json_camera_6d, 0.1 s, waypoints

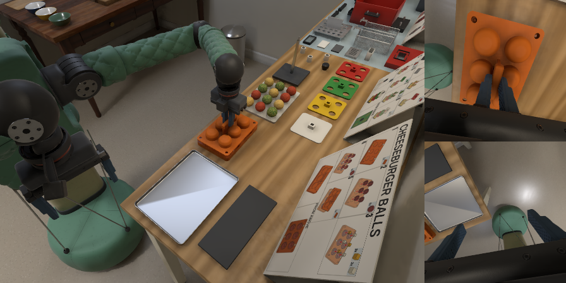R -248 99 512, 4 66 75, -76 51 -41, 110. L 55 -70 916, 3 66 75, 79 44 -43, 14. Base. Camera 1579, -4 -66 -75
{"right": {"position": [-0.248, 0.099, 0.512], "rotation": [0.650, 0.555, -0.520, -0.759, 0.506, -0.409], "gripper": 0.110}, "left": {"position": [0.055, -0.070, 0.916], "rotation": [0.615, -0.607, 0.504, 0.788, 0.445, -0.427], "gripper": 0.014}, "base": [0.000, 0.000, 0.000]}

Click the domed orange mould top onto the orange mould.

{"right": {"position": [-0.248, 0.100, 0.512], "rotation": [0.650, 0.554, -0.520, -0.759, 0.507, -0.408], "gripper": 0.110}, "left": {"position": [0.055, -0.058, 0.930], "rotation": [0.615, -0.610, 0.499, 0.787, 0.442, -0.430], "gripper": 0.000}, "base": [0.000, 0.000, 0.001]}
